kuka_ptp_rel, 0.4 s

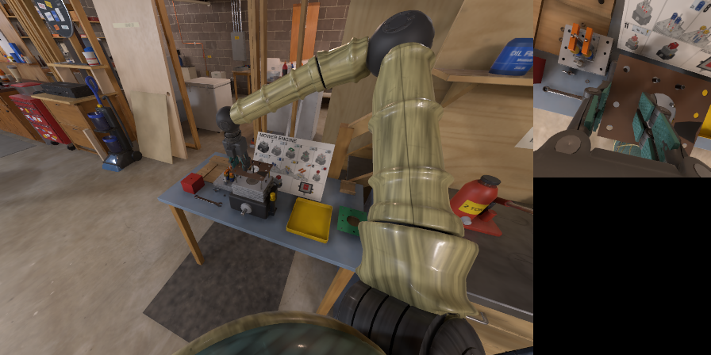R joints 139 38 32 107 -71 -64 -77, 746 -300 234, 14 -18 -98, -81 -58 -1, 44. Torso joints 600. Base. Head -32 38. Camera 124 -47 681, 67 -42 -62, -53 -85 0

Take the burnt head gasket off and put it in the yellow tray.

PTP_REL {A1 6.96, A2 3.47, A3 -3.28, A4 2.26, A5 3.73, A6 -5.11, A7 9.53}
GRIP(35.2)
